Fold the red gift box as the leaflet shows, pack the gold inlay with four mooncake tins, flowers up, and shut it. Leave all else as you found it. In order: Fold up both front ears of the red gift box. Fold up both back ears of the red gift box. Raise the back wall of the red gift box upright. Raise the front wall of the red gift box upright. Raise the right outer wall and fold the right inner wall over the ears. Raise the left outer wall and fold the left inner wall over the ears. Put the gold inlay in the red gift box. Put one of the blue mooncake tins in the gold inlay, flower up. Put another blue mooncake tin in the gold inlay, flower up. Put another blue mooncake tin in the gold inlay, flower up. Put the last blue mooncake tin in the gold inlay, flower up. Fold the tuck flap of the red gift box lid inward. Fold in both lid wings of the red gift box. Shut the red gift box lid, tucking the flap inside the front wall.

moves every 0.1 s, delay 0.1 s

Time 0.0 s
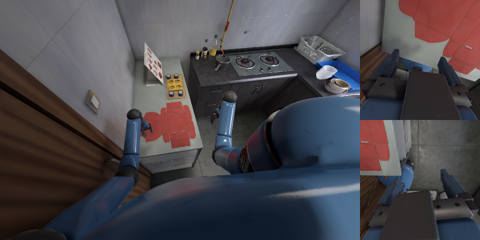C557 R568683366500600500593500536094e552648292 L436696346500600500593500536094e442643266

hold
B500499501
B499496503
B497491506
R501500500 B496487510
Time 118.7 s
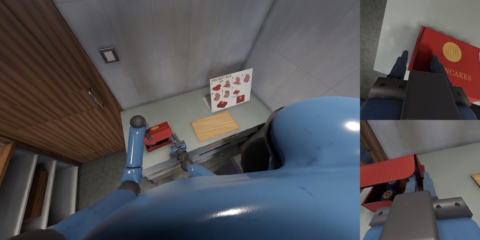C557 R488693340458515590591501542018e570648247 L436688342483597519583504556055e445648253

R500495488490499494500
R495495492486500493500
R494496493485500493500
R494497493485500493500
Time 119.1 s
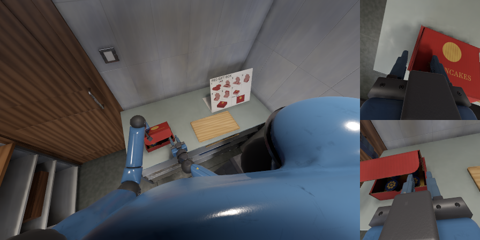C557 R487691336460535585591500542030e575646246 L436688342483597519583504556055e446648253

R494496492484500493500
R493496491484499492500
R494496491484499492500
R494496491483500492500
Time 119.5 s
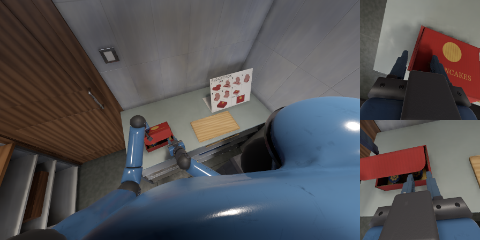C557 R484689332465558573590500543030e572647247 L436688342483597519583504556055e445648253

R494495491483500492500
R494495491484500492500
R495495491484500493500
R495494491484500493500
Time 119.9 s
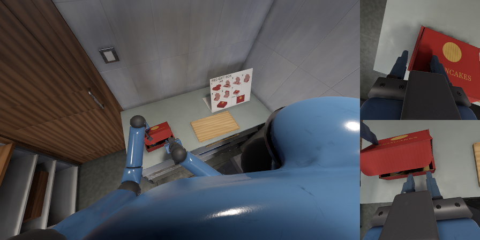C557 R482687328473578556590500543030e564650252 L436688342483597519583504556055e446648253

R495494491484500492500
R492496495486500493500
R488500505491500496500
R486504512495500498500
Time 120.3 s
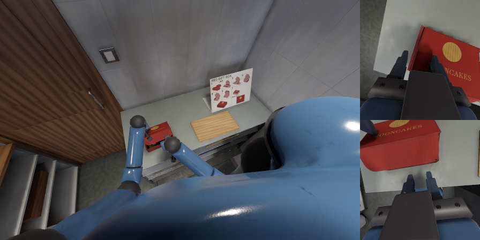C557 R478685327481590540590500543030e553652259 L436688342483597519583504556055e446648253

R487505514
R491503511
R496501505
hold
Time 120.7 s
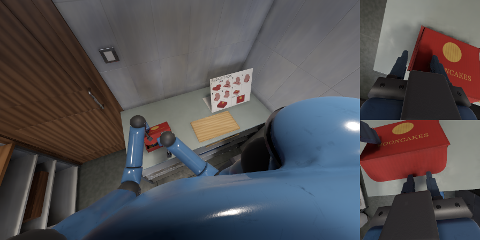C557 R474687331481591538590500543030e547653263 L436688342483597519583504556055e446648252

hold
hold
hold
R499507501500501500500 L501501498500501500500
